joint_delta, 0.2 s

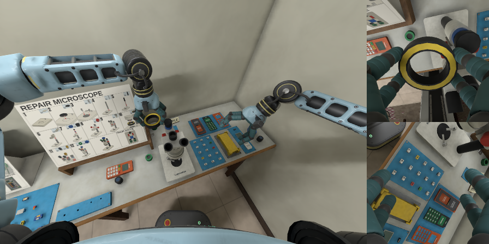R joints 93 71 -97 109 -60 70 150, 428 -205 1042, -8 55 -83, 51 74 44, 88, tips 19 -52 131, 19 52 131, -19 52 131, -19 -52 131. L joints 113 37 -108 102 -73 83 -21, 461 126 1082, -1 1 -100, 12 -99 -1, 55, tips 18 36 131, 19 -36 131, -19 -35 131, -19 36 131. Torso joints 764. Base. Head 0 50. Camera 131 -1 1460, 64 0 -77, 0 -100 0

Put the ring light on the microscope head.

R420519489420648462486501t500500500i500500500m500500500r500500500 L484368532419519498554485t500487498i501520496m501521495r501481496 B500500500 E499500
